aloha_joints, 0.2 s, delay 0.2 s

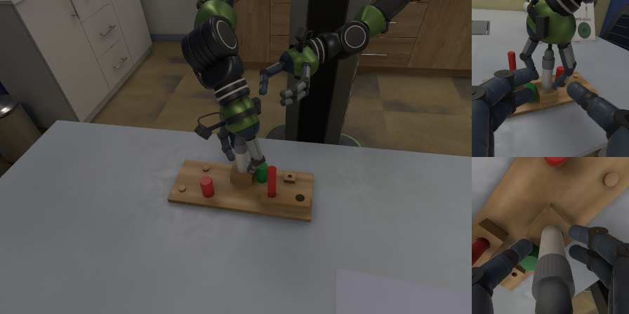R joints -17 19 61 33 -54 124, 587 -19 68, 0 0 -100, -51 -86 0, 38, tips 0 -28 145, 12 27 147, -12 27 146. L joints -34 -21 85 137 -24 -46, 448 2 149, 97 -18 -16, -18 -98 0, 34, tips 0 26 145, 12 -25 147, -12 -25 147. Torso joints 737. Base. Camera 978 182 520, -62 -34 -71, -41 91 -8
[-0.596, -0.361, 1.490, 2.384, -0.423, -0.794, 0.27, 0.000, 0.026, 0.145, 0.012, -0.025, 0.147, -0.012, -0.025, 0.147, -0.292, 0.337, 1.064, 0.572, -0.934, 2.158, 0.30, 0.000, -0.028, 0.145, 0.012, 0.027, 0.147, -0.012, 0.027, 0.146, 0.737, 0.000, 0.000, 0.000]

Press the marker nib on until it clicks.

[-0.592, -0.359, 1.489, 2.374, -0.425, -0.785, 0.27, 0.000, 0.026, 0.145, 0.012, -0.026, 0.146, -0.012, -0.025, 0.147, -0.293, 0.356, 0.985, 0.598, -0.883, 2.116, 0.30, 0.000, -0.028, 0.146, 0.012, 0.027, 0.147, -0.012, 0.026, 0.147, 0.737, 0.000, 0.000, 0.000]
